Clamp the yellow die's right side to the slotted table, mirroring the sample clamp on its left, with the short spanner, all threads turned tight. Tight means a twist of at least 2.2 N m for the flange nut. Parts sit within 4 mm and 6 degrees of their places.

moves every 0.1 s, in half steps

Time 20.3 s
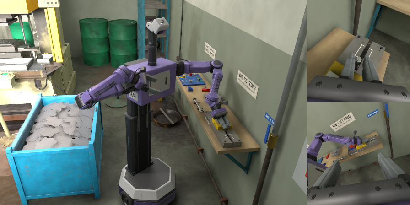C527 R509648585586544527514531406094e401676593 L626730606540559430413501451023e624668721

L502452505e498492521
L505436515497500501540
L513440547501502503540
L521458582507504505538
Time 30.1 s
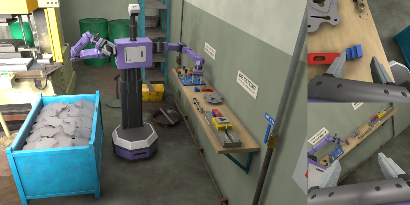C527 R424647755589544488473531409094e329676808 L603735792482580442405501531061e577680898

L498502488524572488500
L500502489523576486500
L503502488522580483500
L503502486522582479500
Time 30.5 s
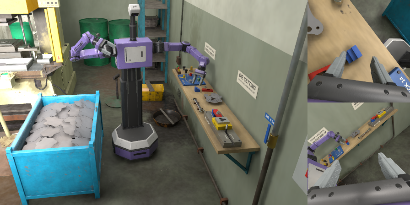C527 R424647755589544488473531409094e329676808 L603736790468588464425500567061e585675885

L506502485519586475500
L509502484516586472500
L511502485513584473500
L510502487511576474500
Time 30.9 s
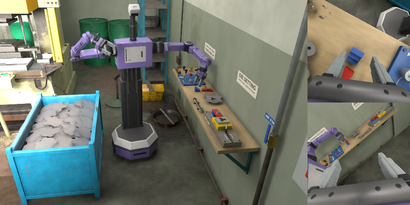C527 R424648754589544488473531409094e329676808 L604736788470595488465501594061e590671871

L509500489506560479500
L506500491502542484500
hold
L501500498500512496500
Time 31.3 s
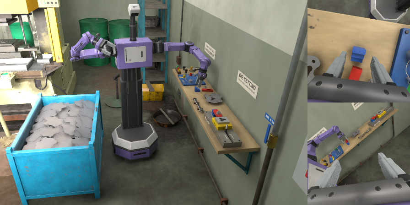C527 R424648754589544488473531409094e329676808 L605736786478598498492500600061e591669866

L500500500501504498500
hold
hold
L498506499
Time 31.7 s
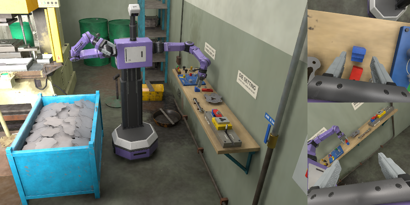C527 R424648755589544488473531409094e329676808 L605736786479598499494500600061e591669865

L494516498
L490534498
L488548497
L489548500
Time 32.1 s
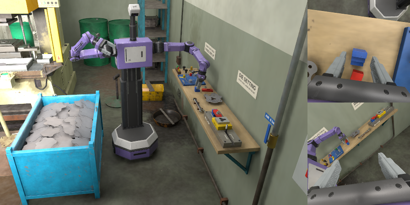C527 R424648755589544488473531409094e329676808 L604742786479598499494500600061e591670864

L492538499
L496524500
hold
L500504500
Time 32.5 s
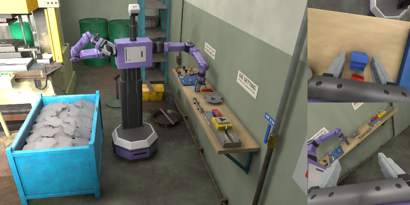C527 R424647755589544488473531409094e329676808 L603746786479598499494500600061e591670864

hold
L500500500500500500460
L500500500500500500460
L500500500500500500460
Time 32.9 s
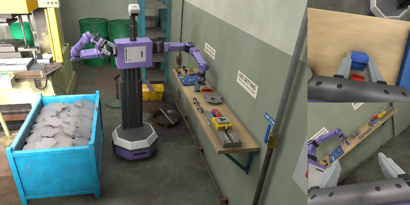C527 R424648755589544488473531409094e329676808 L603746786479598499494500600036e591670864

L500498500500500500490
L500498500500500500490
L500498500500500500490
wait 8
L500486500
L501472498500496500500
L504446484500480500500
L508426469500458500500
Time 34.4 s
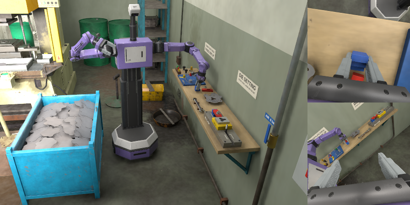C527 R424648754589544488473531409094e329676808 L604743785479598498491500600036e591670864

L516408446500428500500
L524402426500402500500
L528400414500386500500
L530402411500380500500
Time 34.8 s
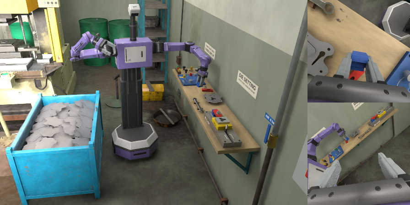C527 R424647755589544488473531409094e329676808 L607728775482598489446499584036e591667860

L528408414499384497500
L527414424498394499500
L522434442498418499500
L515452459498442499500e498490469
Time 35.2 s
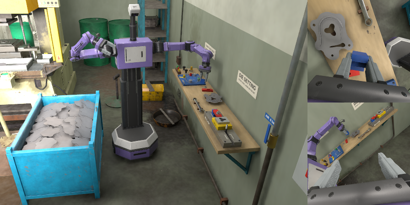C527 R424648754589544488473531409094e329676808 L612714762492598481408500539036e591663852

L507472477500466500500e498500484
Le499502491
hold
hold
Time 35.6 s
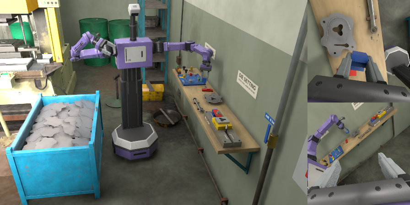C527 R424648754589544488473531409094e329675808 L613711759494598480403500525036e590663850

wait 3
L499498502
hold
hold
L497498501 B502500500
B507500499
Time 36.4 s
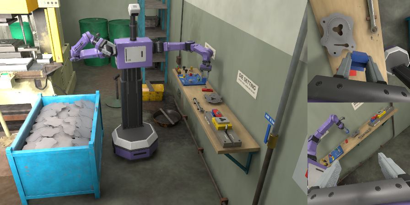C527 R424647754589544488473531409094e329675808 L613711759494598480403500525036e591663850

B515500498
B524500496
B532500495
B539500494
